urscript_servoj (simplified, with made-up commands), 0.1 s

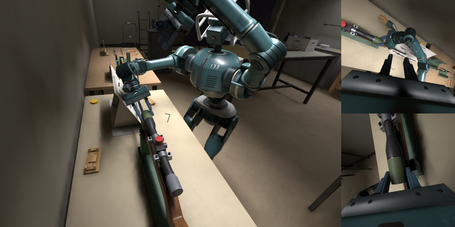R joints 84 18 -69 71 -75 80 -9, 532 31 216, -8 60 -79, 86 -36 -36, 41. L joints 129 23 -76 75 -65 93 55, 454 32 509, 32 -41 -86, -22 -91 35, 30. Torso joints 331. Base. Camera 878 526 629, -59 -59 -55, -74 67 7
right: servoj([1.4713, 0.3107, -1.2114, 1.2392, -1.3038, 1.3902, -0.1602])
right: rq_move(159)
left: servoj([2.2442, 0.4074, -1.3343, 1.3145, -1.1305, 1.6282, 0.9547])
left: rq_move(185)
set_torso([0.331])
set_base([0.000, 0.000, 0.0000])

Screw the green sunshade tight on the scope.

right: servoj([1.4141, 0.2410, -1.1400, 0.9958, -1.1023, 1.5154, -0.2027])
right: rq_move(181)
set_base([0.000, 0.000, -0.0005])
